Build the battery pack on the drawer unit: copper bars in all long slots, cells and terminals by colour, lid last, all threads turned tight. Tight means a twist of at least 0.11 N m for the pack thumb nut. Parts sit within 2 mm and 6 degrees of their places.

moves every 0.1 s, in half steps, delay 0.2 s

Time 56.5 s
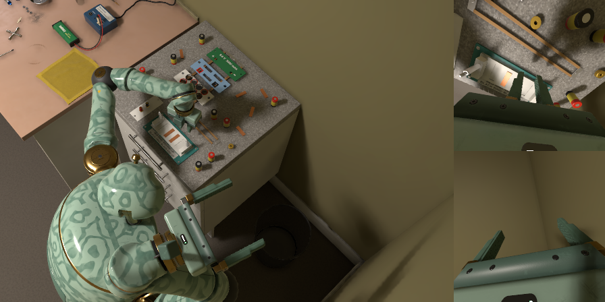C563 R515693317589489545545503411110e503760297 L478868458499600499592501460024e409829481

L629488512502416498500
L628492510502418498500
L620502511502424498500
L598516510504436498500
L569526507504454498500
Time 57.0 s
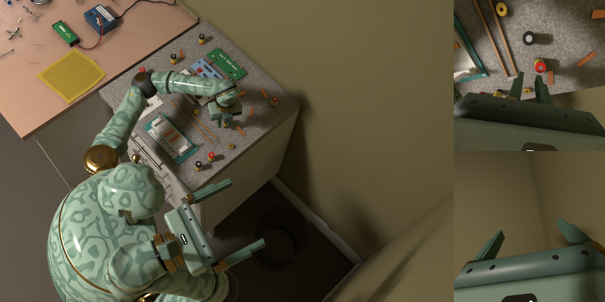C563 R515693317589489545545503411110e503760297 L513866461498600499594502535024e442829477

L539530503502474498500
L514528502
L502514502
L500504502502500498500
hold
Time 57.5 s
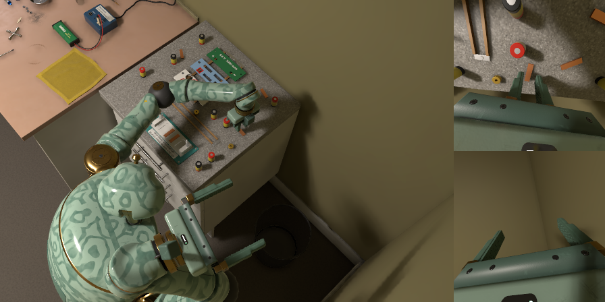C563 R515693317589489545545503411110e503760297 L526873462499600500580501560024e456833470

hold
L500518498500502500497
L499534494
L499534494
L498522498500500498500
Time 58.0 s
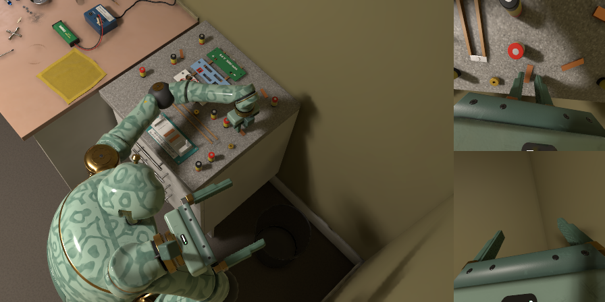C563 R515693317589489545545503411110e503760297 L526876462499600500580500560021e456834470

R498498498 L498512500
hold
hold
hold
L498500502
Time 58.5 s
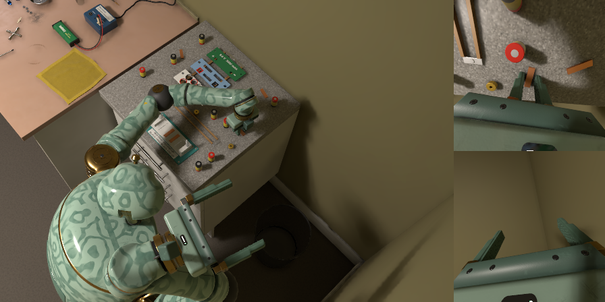C563 R515693317589489545545504411110e503760297 L526879462500600500580500560021e455838470

L498496502500500500495
hold
L498496500500500500493
hold
L498494500500500500497
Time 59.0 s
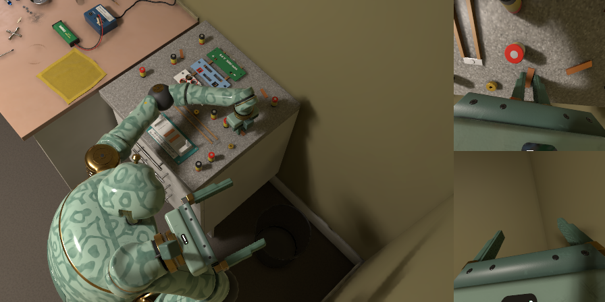C563 R516693317589489545545503411110e503760297 L526879462500600500580500560011e455837470

L496480499500502500500
L489460495500506500497
L468432490500522500497
L446414485500542500497
L419432478500560500497
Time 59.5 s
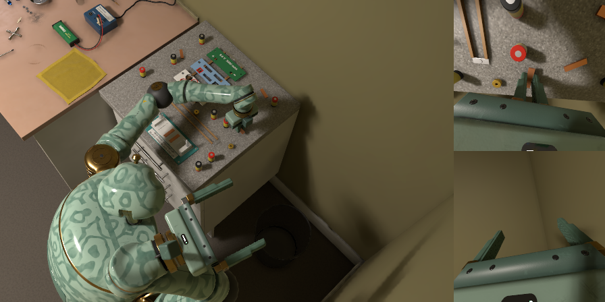C563 R516693317589489545545504411110e503760297 L524873462500600500582500557011e455835471

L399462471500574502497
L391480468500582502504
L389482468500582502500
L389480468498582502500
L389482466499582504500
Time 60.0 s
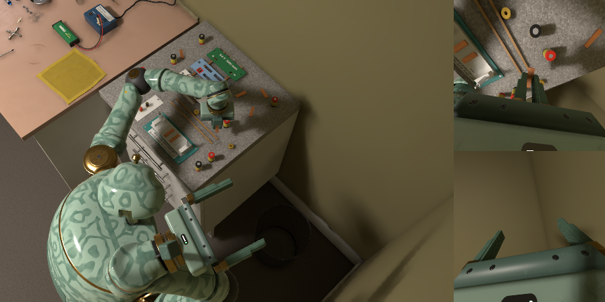C563 R516693317589489545545503411110e503760297 L500860455501600501600499498011e438826478

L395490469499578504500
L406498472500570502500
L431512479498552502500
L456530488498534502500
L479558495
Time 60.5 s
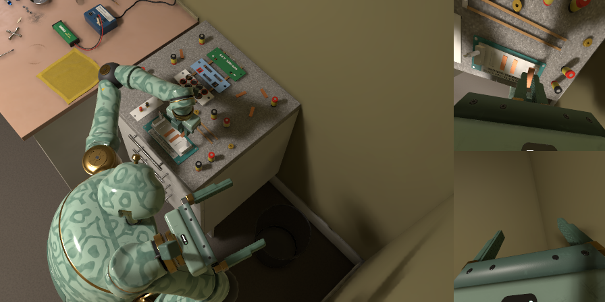C563 R515693317589489545545503411110e503760297 L474858447501600501576500435011e415824481

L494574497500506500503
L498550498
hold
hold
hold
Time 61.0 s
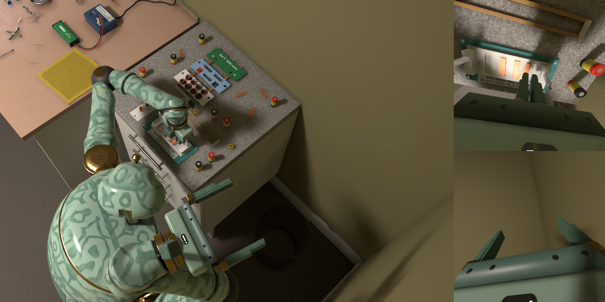C563 R516693317589489545545503411110e503760297 L470871446500600500568500427006e408828481

hold
L496502502500508500513
L495504505500516500500
L493506507500520500500
L493508507500520500500
L495512505500516500500
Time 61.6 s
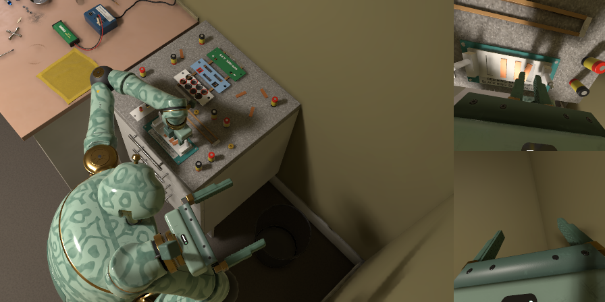C563 R515693317589489545545503411110e503760297 L469871447500600500564500423019e407828481

L496514502500510500500
L498514502
L500512500
L500508500
L500504500
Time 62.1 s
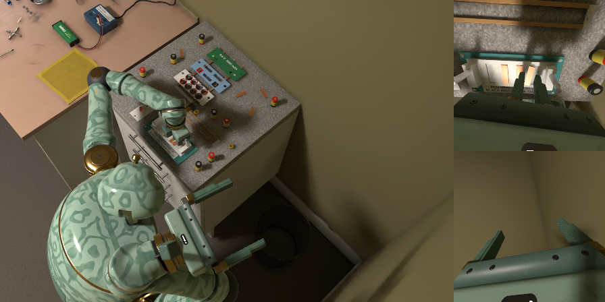C563 R515693317589489545545503411110e503760297 L468874448500600500554500416019e405829481

hold
hold
hold
L500500500500502500497
L500498500500504500489
hold
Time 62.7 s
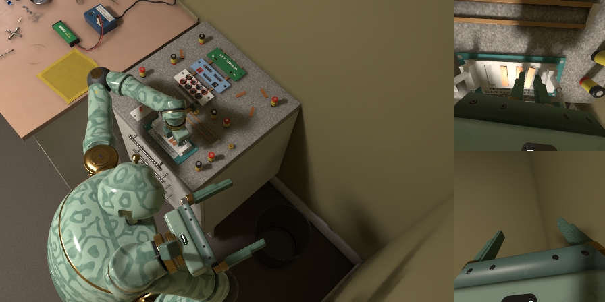C563 R515693317589489545545503411110e503760297 L468875448500600500554500416019e405830481

hold
L498496498
L500492498500498498497
L503492496500486498497
L505494491500476500497
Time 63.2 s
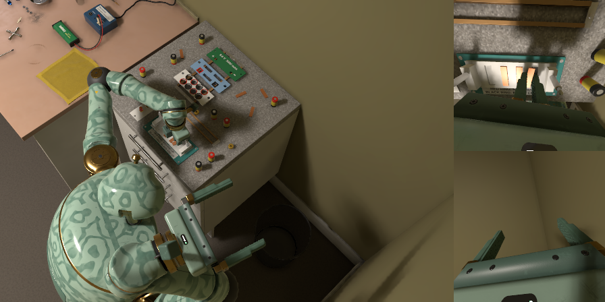C563 R515693317589489545545504411110e503760297 L468875448500600500552500415011e405829481

L505496491500474502497
L505498491500478500497
L503498496500486500497
L502498498500496500497
L500498500500500500497
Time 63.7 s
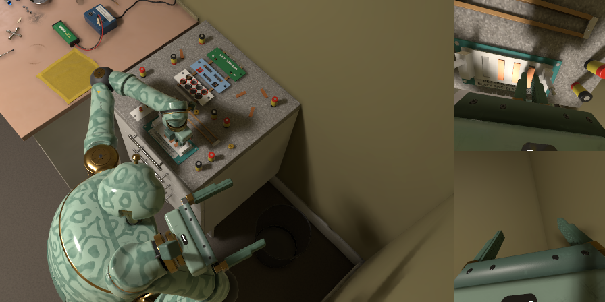C563 R516693317589489545545503411110e503760297 L470874446500600500568500426011e407830481

L498498500500500500497
L498500500500500498497
L502504500496502486497
L502506500493502479497
L500504500496500484497
L498504500499500494497
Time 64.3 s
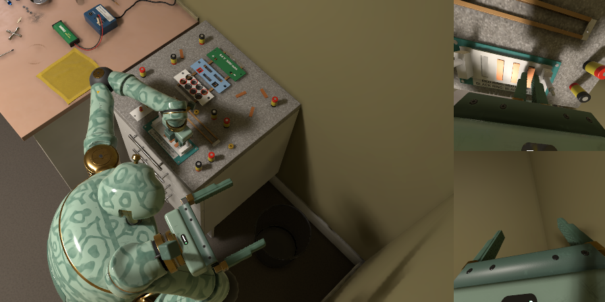C563 R516693317589489545545504411110e503760297 L470874446504600499568497427011e405830481

L496502499500500498497
L494500499500500500497
L496502499501500506497
L498504498504500514504
L498504498504500516500
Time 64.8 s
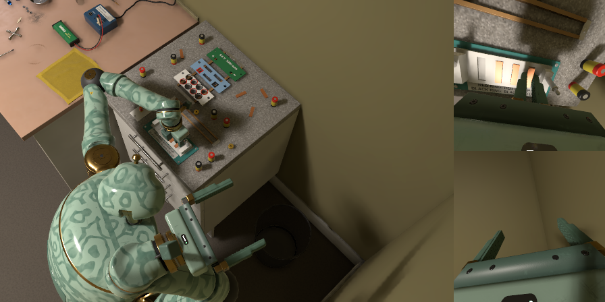C563 R516693317589489545545503411110e503760297 L470875446511599497567490427011e400830480

L500504498502500514500
L498502498501500508500
hold
hold
L498502500500500502510
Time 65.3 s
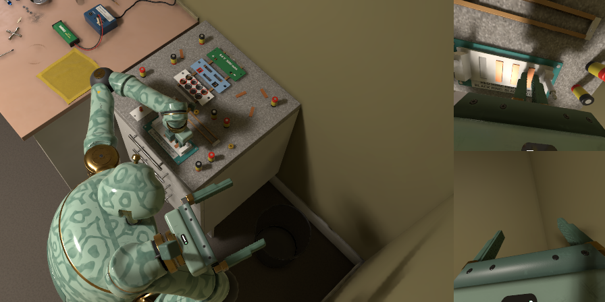C563 R516693317589489545545504411110e503760297 L470876446501600500568500427011e407830481

L498502500500500502505
hold
hold
L500498498
L500484498
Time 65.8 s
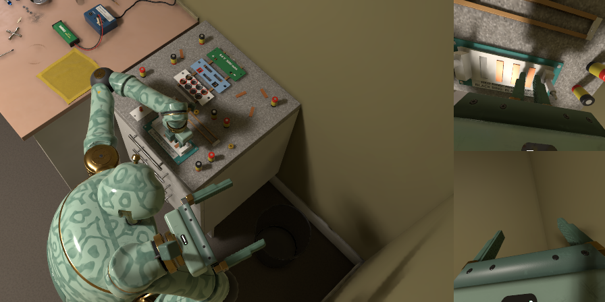C563 R515693317589489545545503411110e503760297 L470876446500600500568500427016e407830481

L500462500
L500432500
L502412500
L511428507500496500500
L526458517500492500508
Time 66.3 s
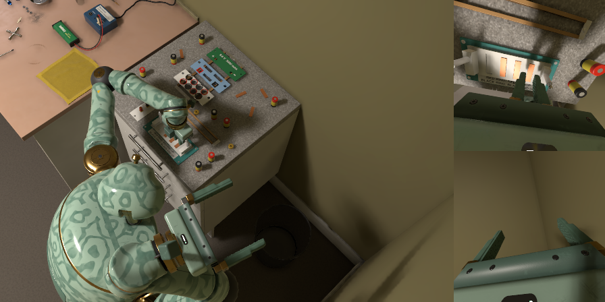C563 R515693317589489545545503411110e503760297 L470868446500600500568500427016e408828481

L554484531500488500500
L580496544500482500500
L598508554500478500500
L602516559502476500500
L605518561502476500500
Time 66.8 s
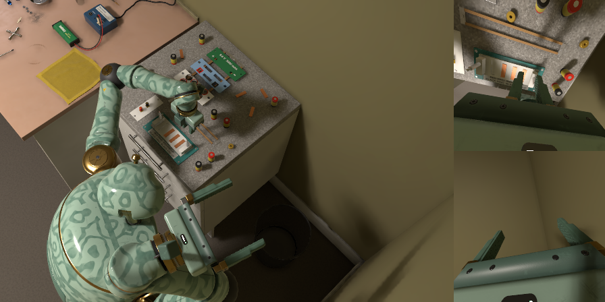C563 R515693317589489545545503411110e503760297 L481857453500600499574500433024e418824481

L609518561502476498500
L609520561502474498500
L607520563502474498500
L607520563504476498500
L604520559504476498500
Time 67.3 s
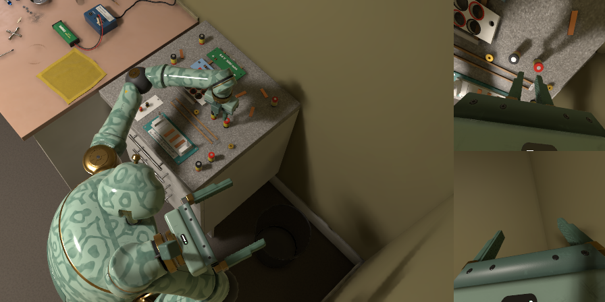C563 R515693317589489545545503411110e503760297 L510862468499600499587500451024e440824477

L589520549504480498500
L567522538502484498500
L540526525
L518530512504496498500
hold
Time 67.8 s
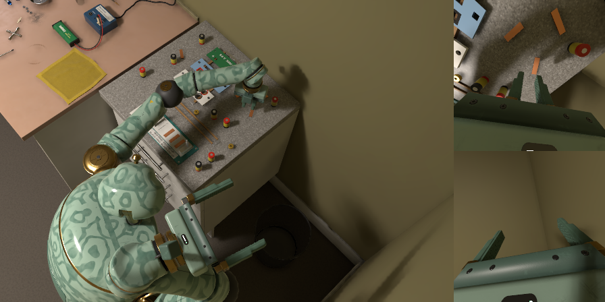C563 R516693317589489545545504411110e503760297 L534868482500600499595500469024e465824463

L500506502
L500500500500500500500
hold
L500498500
hold
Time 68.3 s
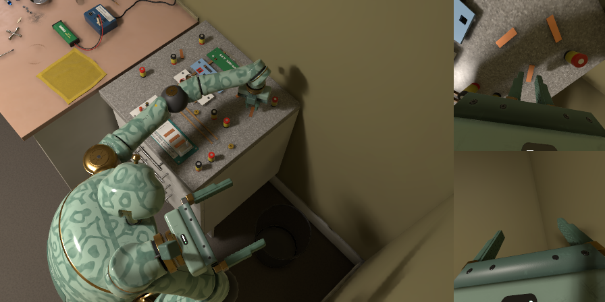C563 R515693317589489545545503411110e503760297 L536872484500600500596500471024e468826461

L500502498500500500497
L499518496500498500500
L501534494500496500500
L499534496500496500500
L498524496
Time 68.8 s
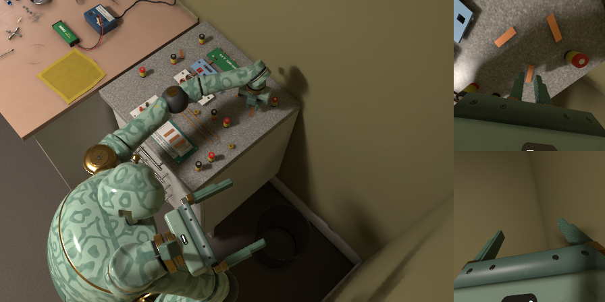C563 R515693317589489545545504411110e503760297 L537874483500600500596500471021e468827461

L498510498
hold
hold
L500500500
L500502500
hold
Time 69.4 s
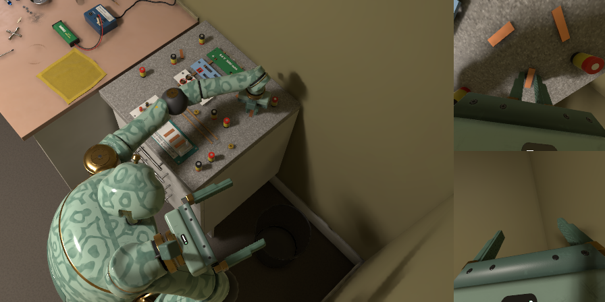C563 R516693317589489545545503411110e503760297 L537879483500600500596500473021e468830462

hold
L500498500
L500494500500500500495
hold
L498494498
hold
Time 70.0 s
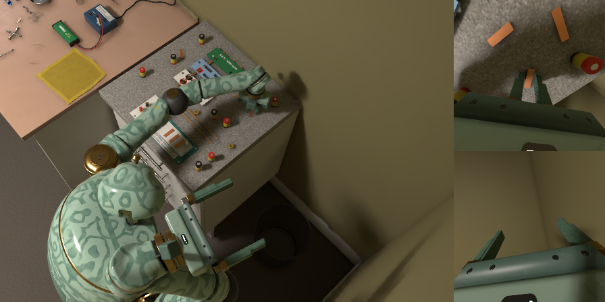C563 R516693317589489545545504411110e503760297 L537879483500600500596500473016e468830461

L498498500500500500493
hold
L498496500500500500497
L496482499
L490466497500502500497
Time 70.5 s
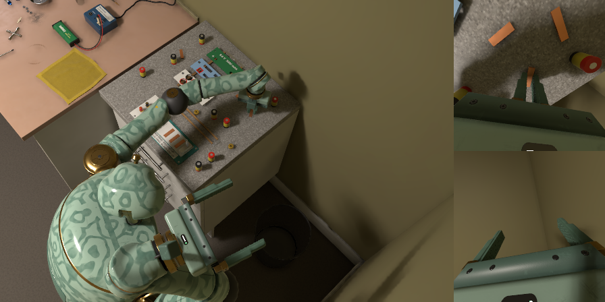C563 R516693317589489545545504411110e503760297 L537878483500600500596500473011e468829461

L464452490500506500497
L437448484500512500497
L408454478500518500497
L390464472500522500497
L377480469498522500497
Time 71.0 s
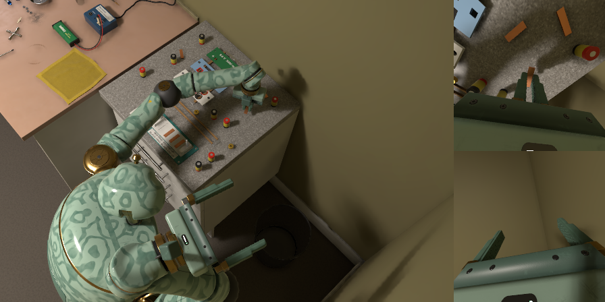C563 R516693317589489545545504411110e503760297 L530870481500600500595500469011e459826468

L375492468498524500497
L375500468498524502497
L377502467498524502497
L377506467498524502497
L375512468498524502497
